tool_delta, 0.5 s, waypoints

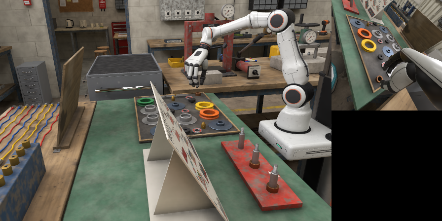R 180 416 1449, 0 100 -2, -67 -1 -74, 38, tips 21 37 177, 34 96 178, 9 96 178, -14 57 93, -30 56 84. Base. Camera 501, -1 37 93, 100 3 0

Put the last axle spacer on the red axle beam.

R494495512501500500500t500500500i500500501m501500500r500500500l501500500 B500500500
